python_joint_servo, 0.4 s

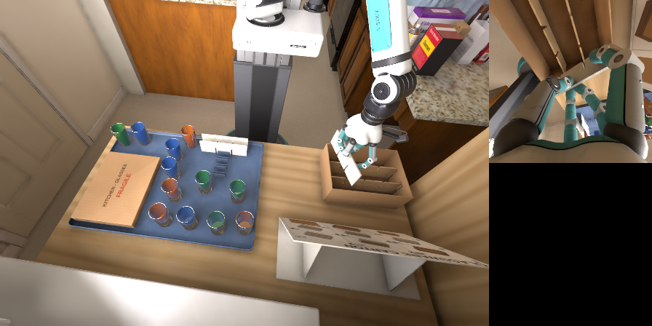R joints -37 41 99 0 40 110, 502 334 977, 0 0 -100, 29 -96 0, 4, tips 0 -5 146, 55 -18 147, 7 10 145, -7 10 146, -54 -18 147. Torso joints 806. Base. Camera 986 47 1552, -56 -6 -83, -14 99 2
arm.servo_j([-0.644, 0.715, 1.725, 0.003, 0.700, 1.918])
arm.gripper.move(0.004)
arm.move_thumb(0.000, -0.005, 0.146)
arm.move_index(0.055, -0.018, 0.147)
arm.move_middle(0.007, 0.010, 0.145)
arm.move_ring(-0.007, 0.010, 0.146)
arm.move_little(-0.054, -0.018, 0.147)
torso.move(0.806)
base.move(0.000, 0.000, 0.000)

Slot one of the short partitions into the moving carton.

arm.servo_j([-0.747, 0.835, 1.499, 0.014, 0.805, 2.258])
arm.gripper.move(0.000)
arm.move_thumb(0.000, 0.003, 0.142)
arm.move_index(0.054, -0.017, 0.147)
arm.move_middle(0.004, 0.005, 0.142)
arm.move_ring(-0.003, 0.004, 0.142)
arm.move_little(-0.055, -0.018, 0.147)
